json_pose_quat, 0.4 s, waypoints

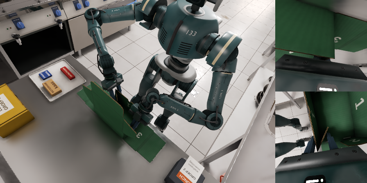R 422 -84 53, 3 43 -90, 100 1 4, 37. L 496 100 34, 57 1 -82, -2 100 0, 2. Base. Camera 798 280 806, -51 -33 -79, -67 73 13
{"right": {"position": [0.422, -0.084, 0.053], "rotation": [0.141, -0.685, -0.695, -0.168], "gripper": 0.037}, "left": {"position": [0.496, 0.100, 0.034], "rotation": [0.300, -0.009, 0.954, 0.003], "gripper": 0.002}, "base": [0.000, 0.000, 0.000]}

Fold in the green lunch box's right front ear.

{"right": {"position": [0.429, -0.120, 0.051], "rotation": [0.177, -0.679, -0.685, -0.196], "gripper": 0.057}, "left": {"position": [0.496, 0.100, 0.031], "rotation": [0.300, -0.013, 0.954, 0.006], "gripper": 0.000}}
